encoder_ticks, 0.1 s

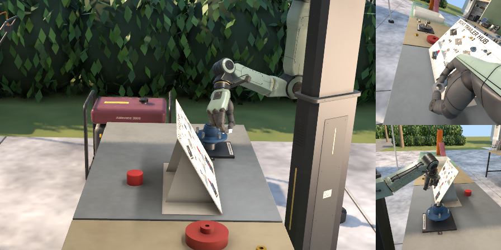R joints -82 -4 117 34 -89 -26, -10 397 148, -26 -14 -96, -51 86 1, 11, tips 23 34 129, 24 76 131, 8 53 76, -13 51 68. Torso joints 808. Base. Camera -1548 1551 816, 80 -51 -32, -53 -85 3
1118,1997,3378,2440,1035,1749,11,23,34,129,24,76,131,8,53,76,-13,51,68,808,0,0,2048

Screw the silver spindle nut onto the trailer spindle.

1211,1973,3427,2441,1005,1752,0,23,39,126,25,68,128,8,53,76,-13,51,68,808,0,0,2048
